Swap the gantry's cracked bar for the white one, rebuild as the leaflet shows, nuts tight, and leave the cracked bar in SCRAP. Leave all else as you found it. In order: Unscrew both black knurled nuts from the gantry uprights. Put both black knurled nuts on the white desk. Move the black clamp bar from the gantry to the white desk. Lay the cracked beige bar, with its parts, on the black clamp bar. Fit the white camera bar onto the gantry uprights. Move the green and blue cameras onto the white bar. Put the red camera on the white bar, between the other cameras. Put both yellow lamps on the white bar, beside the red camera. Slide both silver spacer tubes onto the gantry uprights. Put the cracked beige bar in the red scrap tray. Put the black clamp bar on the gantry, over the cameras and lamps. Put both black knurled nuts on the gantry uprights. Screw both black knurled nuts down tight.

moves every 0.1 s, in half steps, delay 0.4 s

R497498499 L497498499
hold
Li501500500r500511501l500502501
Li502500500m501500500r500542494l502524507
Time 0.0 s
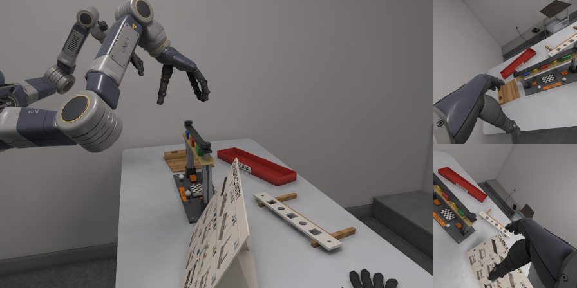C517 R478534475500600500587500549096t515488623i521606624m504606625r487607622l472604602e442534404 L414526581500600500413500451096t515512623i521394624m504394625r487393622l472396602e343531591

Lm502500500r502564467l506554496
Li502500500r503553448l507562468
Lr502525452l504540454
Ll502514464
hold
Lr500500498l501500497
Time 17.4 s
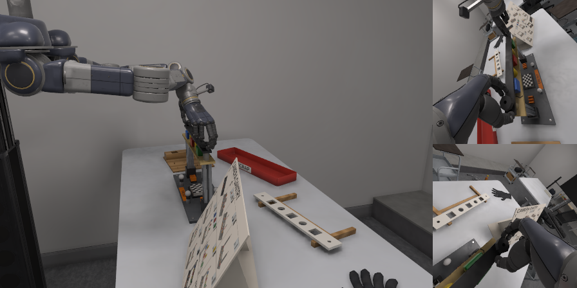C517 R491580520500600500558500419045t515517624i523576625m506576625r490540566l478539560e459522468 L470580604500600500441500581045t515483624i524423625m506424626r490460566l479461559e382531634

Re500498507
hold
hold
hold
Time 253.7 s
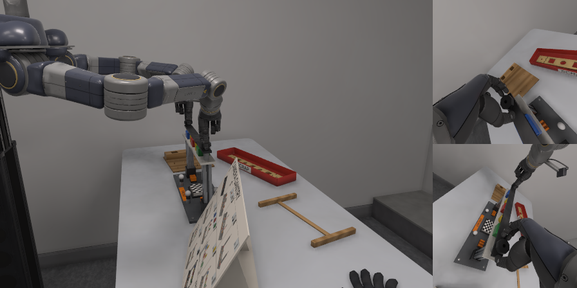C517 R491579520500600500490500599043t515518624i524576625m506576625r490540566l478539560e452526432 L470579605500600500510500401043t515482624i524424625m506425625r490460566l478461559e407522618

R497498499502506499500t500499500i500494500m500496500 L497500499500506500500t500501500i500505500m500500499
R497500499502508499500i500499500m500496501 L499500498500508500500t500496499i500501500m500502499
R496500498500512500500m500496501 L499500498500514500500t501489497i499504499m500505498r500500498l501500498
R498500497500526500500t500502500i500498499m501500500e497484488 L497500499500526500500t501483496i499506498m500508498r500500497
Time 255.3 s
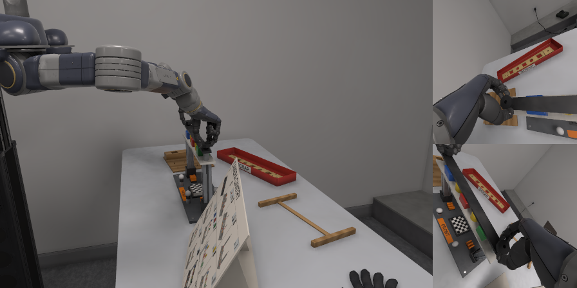C517 R491579520500600499577501564027t514524624i524565626m507567625r490540561l479540554e451511428 L470579605499600500422499437028t516475624i524433625m506432625r490460559l479460554e385517632

R499498498500570500500t503517496i498492498m500492497 L500498500500570500500r500498499
R499498498500570500500t503513497i498493498m500493497r500501499l500501499e513508570 L500498500499570498500
R497498499500572500500t503512497i499494498m500494497r499502499 L499498498499572498500
R497498499500574500500i499494498 L498498497499574498500e522578486
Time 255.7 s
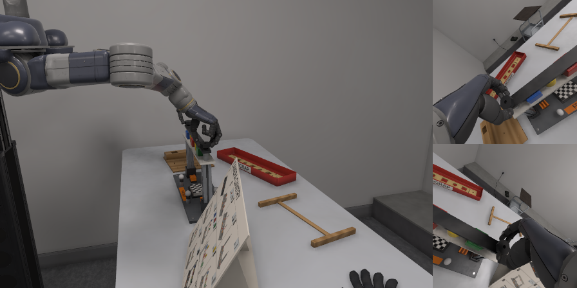C517 R492579520500600500600500510027t514524624i524564626m506567625r490541557l479540552e455511440 L470579604499600500400499491028t515475624i524433625m506432625r490459556l478459551e374514636

R497498499500584500500 L499498496500586500500e551588471
R498498497500598500500t502514497i498493498m500493497 L498500497501600502500
R498498497500598500500t502515497i498492498m499492497e494516581 L497500495500602500500
R498498497500590500500i499491498 L497500495500592500500
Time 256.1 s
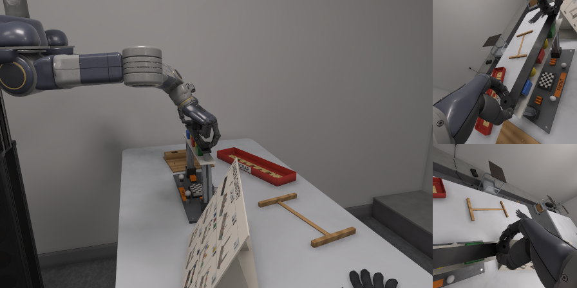C517 R492579520500600500591500458027t515524624i524565626m506567625r490542556l478541551e458513455 L470579605500600500409499542027t515475624i523433625m506432625r490457556l478458551e372521636

R498496497500568500500t502511498i499493498m500494498e492494556 L497498492500570500500
R498496497500542500500 L497498492501546502500
R498496497500522500500 L497498495501526502500
R496498498
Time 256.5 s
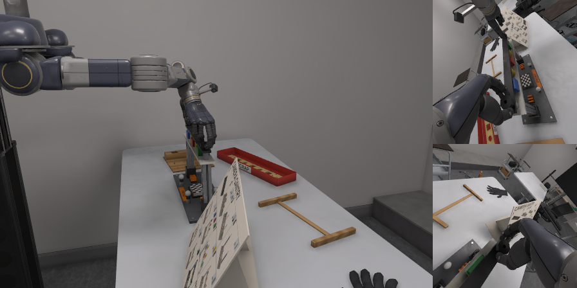C517 R492580520500600501543501410027t515524624i524565626m506567625r490543556l478542551e458517471 L470579605500600500456500590027t515475624i523433625m506432625r490457556l478458551e385532630

hold
hold
R498498497500496500500t501507499i499496499m499496499 L497498495501498502500t499489498i500505499m500505499
R498498497500490500500t500502500i500499500m500499500 L497498495501492502500t500497500i500501500m500501500
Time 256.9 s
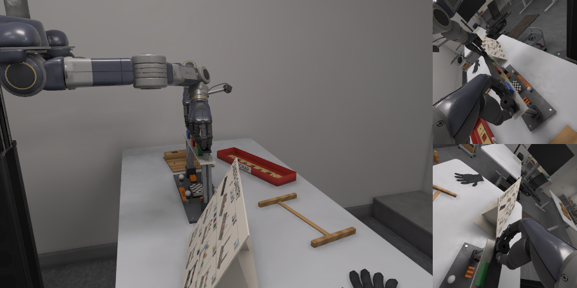C517 R492580520500600500508500400027t515524624i524565626m507567625r490543556l478542551e456517479 L470579605501600500492500600027t515475624i523433625m506432625r490457556l478458551e396530625

R498496497502476499500t500499500i500501500m500501500 L497498495500476500500t500501500i500499500m500499500
R498498497502458499500t500498500i500502500m501503500e505484475 L498500497500458500500t500502500i500497500m500498500e462508518
R498498497500430500500t499497500i500503500m500504500 L496500498500430500500t501503500i500496500m500496500
R498498497500406500500t499495500i500507500m500506500r500499501l500500501e508470437 L496498498500404500500t501505500i500494500m500494500r500501501l500500501e417514534
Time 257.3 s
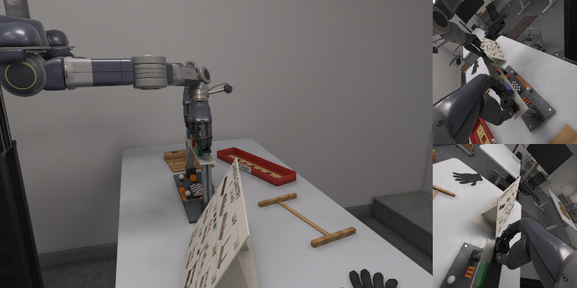C517 R492580520500600500508500400027t515524624i524565626m506567625r490543556l478542551e456517479 L470579605500600500492500600028t515475624i523433625m506432625r490457556l478458551e396530625

R498498497500400500500t499493500i500509500m500506500r500498504l500499503 L496498498500400500500i500493500m500494500r500502504l500501504
R498498497500406500500t500497500l501497504e500472423 L498496497500406500500i500495500l500501503
R498500497500412500500r500499507l500499504 L499496496501412497500t500502500r500502506l501502505
R498500497500418500500r500499505l500499502 L501498497501416497500r500500504l500500503
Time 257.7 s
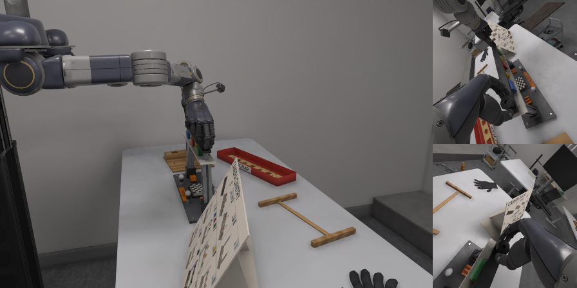C517 R492579520500600501540501408033t516521625i524568626m507570625r490543556l478542551e457514472 L470580605500600500461499592033t515478624i524430625m506430625r490457556l478458551e387532629

R499500498500422500500r500500504l501500502e489484428 L499498496500420500500r500500503l500500503
R499498498501422502500r500500502l501500502 L498498497498420501500r500500502l500500502e512488499
R498498497501420502500r500500502 L498498497500420500500r500500502
R498498497502420499500l500500502e479498432 L499498498499418498500
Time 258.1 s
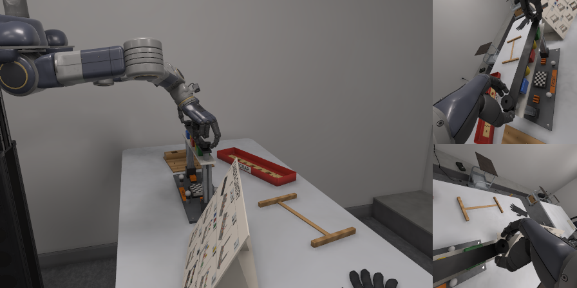C517 R492579520500600500587500450045t515516625i524576626m507576625r490541559l478540554e458508456 L470580605499600501414499551043t515482624i524424625m506424625r490459559l478459554e372531634

R499500498502424499500e480490448 L502498499499420498500r500500502l501500501
R499500498501426502500r500500501l500500502e481488457 L502498499500424500500
R499500498501428502500 L500498500501428502500
R499498498500434500500 L498498501501432502500l500501501
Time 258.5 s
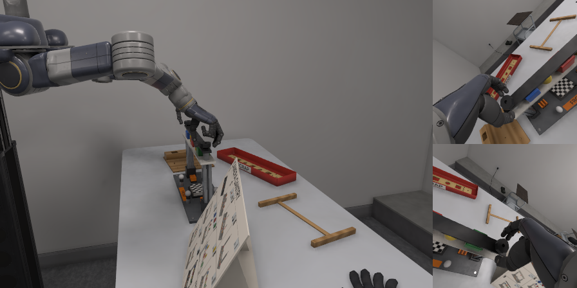C517 R492579520499600499599501516045t515517625i524577626m507576625r490541565l479540557e455505440 L470580605499600500401499486044t515483624i524424625m506424625r490459564l478460558e373528635

R499498498502436499500 L497500499500434500500e561506469
R500498500502436499500 L497500499502436499500
R498498501500432500500e499594496 L499500498500434500500
R497500499500426500500 L499500498500428500500
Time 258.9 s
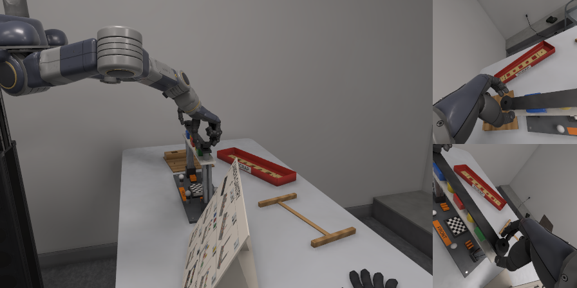C517 R491580520499600499575501566045t515517625i524577626m507576625r490540566l478539559e451504430 L470579605500600500424500435044t515483624i524424625m506424625r490459566l479460559e384530631

R496502498500434500500 L499500498501434502500
R497500499502452499500 L497500499501454502500e541498471
R496498501501472497500 L496498501500476500500
R496498501499490498500 L496496501500490500500e509490496
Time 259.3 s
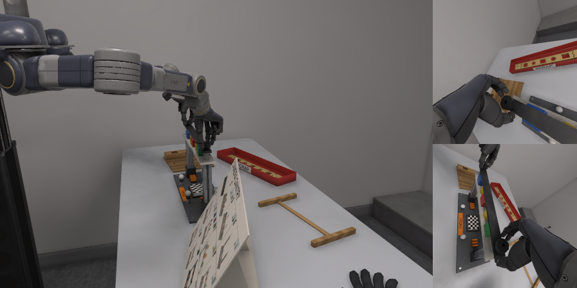C517 R492579520500600499535501594045t515517625i524577626m507576625r490540566l478540559e450516427 L470579605500600500465500406044t515483624i524424625m506424625r490459566l479461560e396531625

hold
hold
hold
hold
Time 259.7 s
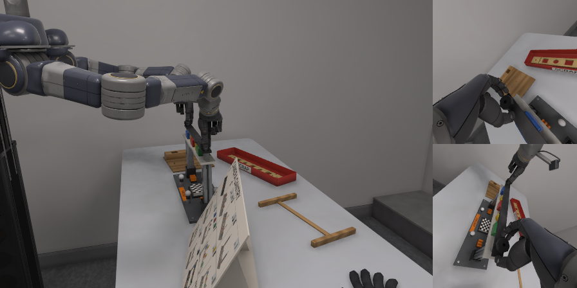C517 R492580520500600500499500600045t515517625i524577626m507576625r490540566l478540559e451525430 L470580605500600500500500400044t515483624i524424625m506424625r490459566l479461560e404532619

hold
L499498498
hold
hold
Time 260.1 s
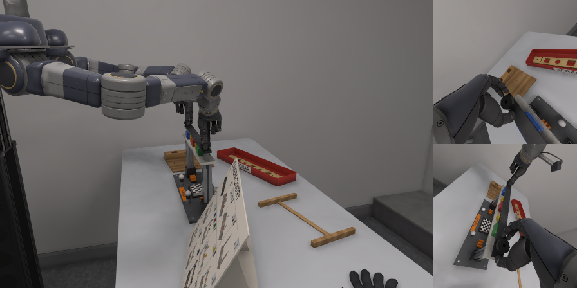C517 R492579520500600500499500600045t515517625i524577626m507576625r490540566l478540559e451525431 L470579605499600500501500400044t515483624i524424625m506424625r490459566l479461560e405531619

hold
R499498498500502500500t500506500i500494500m500495500 L497500499500502500500t500495500i500504500m501505500
R499498498500504500500 L497500499500504500500
R497498499500504500500i500493500m500495500 L497498499500506500500t500495500i500504500m500505500
R497498499500504500500t500505500i500493500m500495500 L497498499500506500500t500496500i500504500m500505500
R497498499500506500500t500505500i500493500m500495500 L497498499499506498500t500496500i500504500m500505500
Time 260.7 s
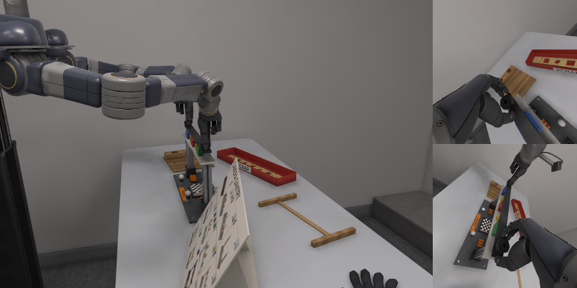C517 R492579520500600500499500600044t515517625i524577626m507576625r490540566l478540559e451525431 L470579604499600500501500400044t515483624i524424625m506424625r490459566l479461560e405531619

R497498499500506500500t500505500m500494500 L497498499499506498500t500496500i500504500m500506500
R499500498500508500500t500504499i499496499m500498499 L498498497500508500500t500500499i500504500m500500499
R498500497500514500500t501511497i499494498m499496498r500500498l501500499 L498500497500512500500i500504500
R498500497500526500500t502518495i498491497m499493497r500500497l501500497 L499500498500526500500t499496499i500501500m500504499
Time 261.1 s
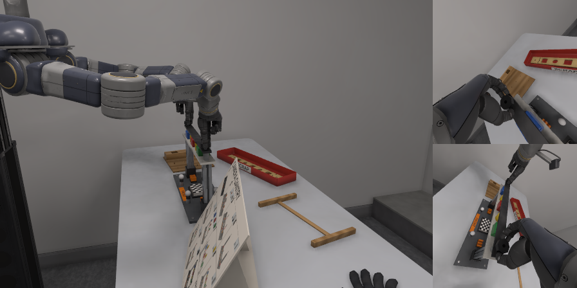C517 R492579520500600500502500600031t515523625i524569626m507570626r490540566l478540559e451525430 L470579604499600500497500400033t515477625i524429625m506430626r490459566l479461560e404531619

R499498498500540500500t503519495m499492497e496472486 L497498499500540500500t500489498i499503499m500507498r500500498l500499498e474492522
R497498499501554497500t503519495i498490497m500491497r500500497 L497498499500554500500t500488498m500507499r500500497l501500497
R497498499501562497500r500500497l501500498 L497498499500562500500t500488498i499505499m500507498l501499497e453488534
R497498499500566500500l501501498 L497498499502566499500t500487498m500507498r500500497l501499497
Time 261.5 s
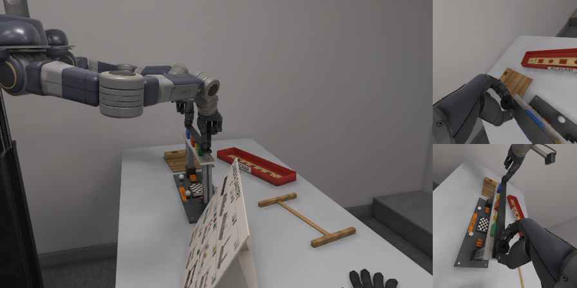C517 R492579520499600500511500599028t514524625i524567626m506568625r490540565l479540559e451524429 L470579604500600500489500401031t516478624i524432625m506430625r490459566l479461560e403531620

R497498499499568503500r500500497l500501498e508466516 L497498499499566498500t500486497i500506499m500508498r499500497
R497498499500568500500 L497498499499568498500l500500498e442490529
R497498499500570500500r500501497l500500498 L499500498500568500500t500484496i499507498m500509497r500500497l500500498
R500498500500576500500 L499500498500574500500t500483496i499508498l500500498
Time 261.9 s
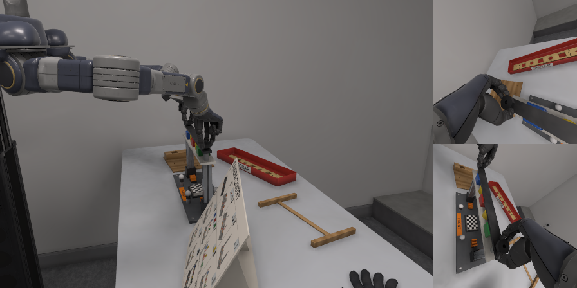C517 R492579520500600500550500587027t515525624i524566626m507568625r490540562l479540555e450516426 L470579604499600500449500414028t516475624i523432625m506432626r491459563l479461557e394529626

R500498500502584499500r500501497l500501498e525500560 L499500498500584500500r500499497l500499498e446484519
R500498500502586499500 L497500499500586500500m499509497l500499498e455476515
R499498498500582500500 L497500499499580498500t500483495
R499498498500578500500r500501499l500501499e518508574 L499498498499576498500r500499498l500499498
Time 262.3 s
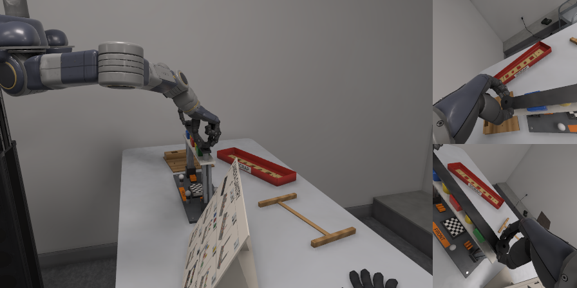C517 R491579520499600499586501551027t515525624i524566626m507568625r490541559l479541553e452510430 L470579604499600501413500450028t516475624i524432625m506432626r490459560l479460554e382527633

R497498499500576500500 L499498498499574498500m500509497
R499498498500576500500 L499498498502576499500
R499498498500578500500e506516575 L498498497502580499500e532526486
R498498497500586500500 L498500497500588500500
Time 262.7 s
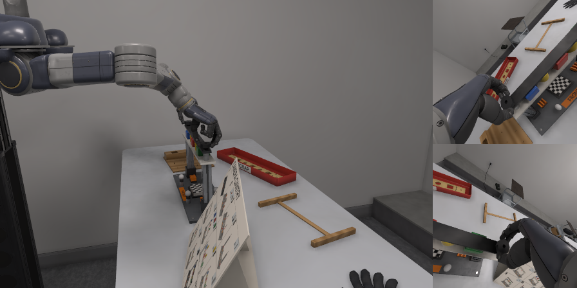C517 R492580520500600500600500491027t515525624i524566626m507568625r490541557l478542552e456511443 L470579604500600500400500509027t516475624i524432625m506432626r490459557l478459552e372524636

R498498497500594500500 L498500497500596500500
R498498497498594501500e494512581 L497500495500596500500e586496470
R498498497498586501500 L498500494500588500500
R496498498499566498500e490490554 L499498496502570499500
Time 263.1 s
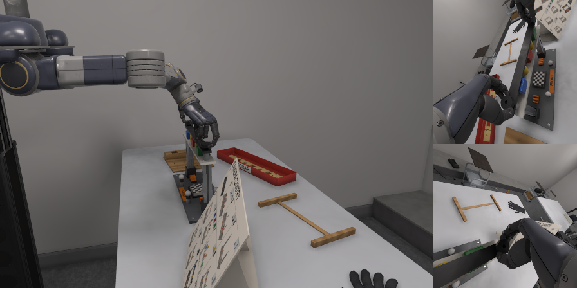C517 R492580520500600501578501438027t515525624i524566626m507568625r490542556l478542551e458514459 L470579605500600501422499562027t516475624i524432625m506432626r490458556l478458551e374529634

R496498498500544500500 L498498494502546499500
R498496497502524499500 L497498495500524500500
R496496498 L497498495500510500500
hold
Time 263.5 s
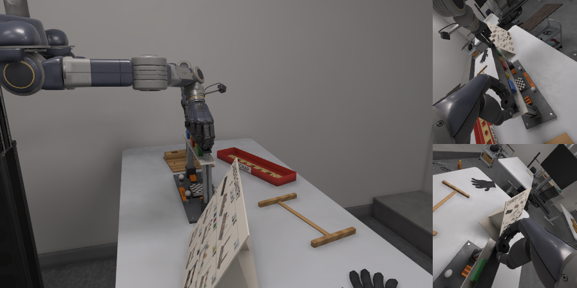C517 R492580520499600500523500403027t515525624i524567626m507568625r490542556l478542551e457518475 L470580605500600500477501597027t516475624i524433625m506433626r490458556l478458551e389530629

hold
R499498498500496500500t502512497i499493498m499493498r500501500 L498498497503498501500t499487497i499505498m500505498r500499500
R499498498500490500500t500504499i500498499m500498499r500501500 L498498497503492501500t500496500i500501500m500502500r500499500
R496498498500474500500t500499500i500501500m500501500r500499500 L498498497503476501500t500501500i500499500m500499500r500501500
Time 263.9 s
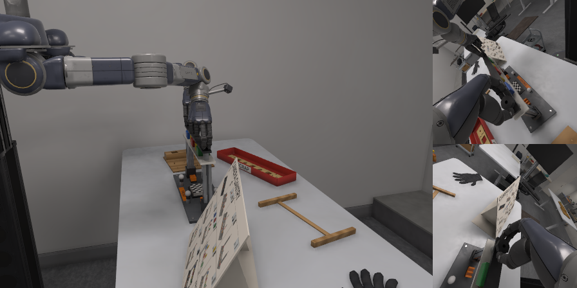C517 R492580520500600500507500400027t515526624i524567626m507568625r490542556l478542551e456516479 L470579605501600499492501600027t516476624i524433625m506433626r490458556l478458551e396529626

R498498497500456500500t499498500i500502500m500502500r500499500 L498498497500458500500t500502500i500498500m500498500r500501500
R498498497500432500500t499496500i500503500m500503500e507478457 L498500497500432500500t500503500i500496500m500496500e438510529
R498498497500412500500t499495500i500505500m500505500 L498500497502410499500t500504500i500495500m500494500
R498498497500404500500t499493500i500507500m500507500r500498503l500500503 L496498498502404499500t500506500i500493500m500492500r500501504l500501503e423498529
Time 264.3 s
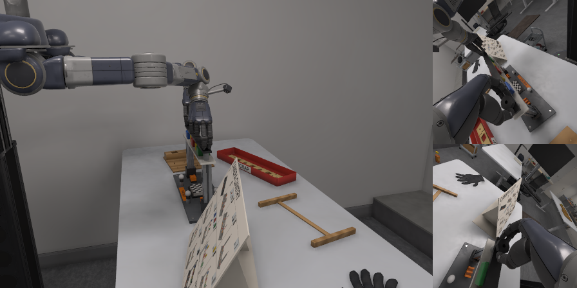C517 R492580520500600500512500401028t516525624i524568626m506569626r490543556l478542551e456516479 L470579605500600500488500599029t516477625i524432625m506433626r490457556l478458551e395529626

R498498497500406500500t500495500m500505500r500499506l500499504 L498496497499406498500t500503500r500501503
R499500496501414502500t500498500m500502500r500499505l501497506e497476427 L498496497499414498500m500497500r500501507l501502506e456472517
R499500496501424502500i499501500l500498503 L499498496500422500500l500501503
R498500497500428500500r500500502 L501500497500426500500e490474507
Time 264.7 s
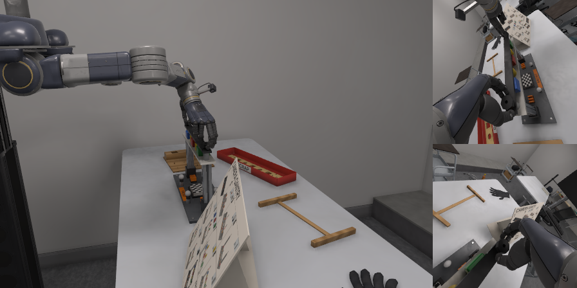C517 R492580521500600500563500422037t515521624i524572626m506573626r490542556l478542551e458512469 L470580605500600501438500578037t516480625i524428625m506428626r490458556l478458551e382531632

R499498498502428499500r500500502l500500502e487490434 L499500498499428498500r500500502l500500502
R499498498502428499500 L498498497500428500500t499500500r500500502
R498498497501426502500r500500502e481494436 L498498497500424500500
R498500497501416502500r500500502l501500501 L499496498500414500500r500500502l500500502
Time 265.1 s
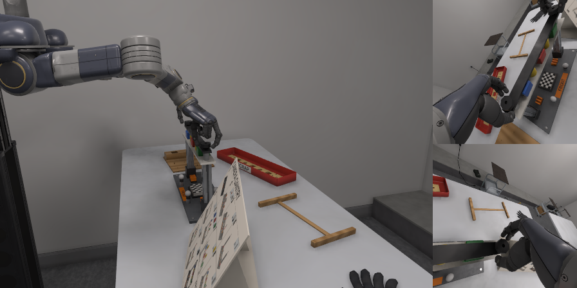C517 R492580520499600500597500474044t515517624i524576626m506576626r490540562l478540556e458507454 L470580604500600501404500527044t516483624i524424625m506423626r491460563l478460556e371525636

R498500497500412500500r500500502e477486443 L500498500500408500500
R499500498502420499500 L502498499500418500500
R502498499503432501500l500499501 L500498500500430500500l501501501
R500498500501438502500 L497500499500436500500e559504473
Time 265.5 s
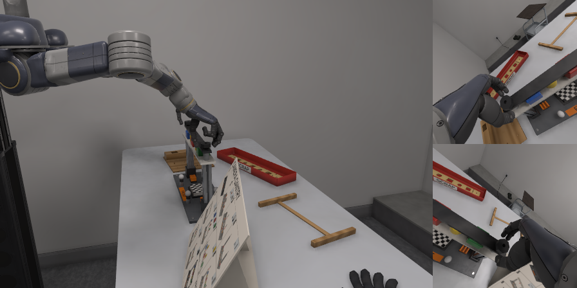C517 R491579520499600499595501530044t515517624i523576626m506576626r490540564l478540558e454505439 L470580604500600501404500472044t515483624i524424625m506423626r490460565l478460558e374522635

R500496500502438499500 L497500499500438500500
R497498499502436499500 L499498498500438500500
R496500498500444500500 L498498497501444502500
R497500499500458500500 L496500498501458502500
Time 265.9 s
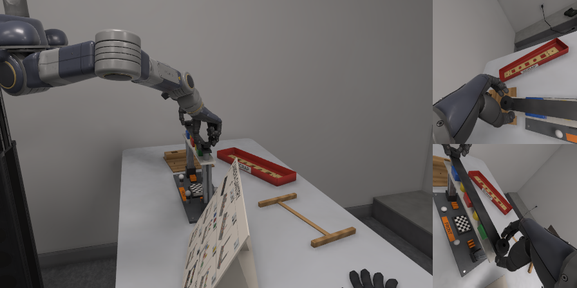C517 R492580520499600500564501577044t515517624i523576626m506576626r490540566l479539559e451505429 L470579604500600500436500424044t515483624i524424625m506423626r491460566l479461559e387525631

R497498499499474498500 L497500499500476500500
R496498501499488498500 L498500501500490500500
Le505492497
L497498499
